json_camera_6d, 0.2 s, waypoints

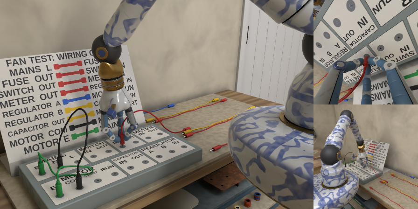R -99 88 870, 11 90 42, -87 -12 48, 7, tips 0 -13 145, 13 6 147, -4 6 143. Base. Camera 461, 0 -94 -34
{"arm": {"position": [-0.099, 0.088, 0.870], "rotation": [-0.487, 0.414, -0.769, -0.867, -0.123, 0.482], "gripper": 0.007, "thumb": [0.000, -0.013, 0.145], "index": [0.013, 0.006, 0.147], "middle": [-0.004, 0.006, 0.143]}, "base": [0.000, 0.000, 0.000]}

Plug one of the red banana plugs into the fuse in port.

{"arm": {"position": [-0.099, 0.091, 0.871], "rotation": [-0.486, 0.414, -0.770, -0.867, -0.123, 0.482], "gripper": 0.000, "thumb": [-0.002, -0.001, 0.139], "index": [0.000, -0.004, 0.139], "middle": [0.005, -0.003, 0.136]}, "base": [0.000, 0.000, 0.000]}
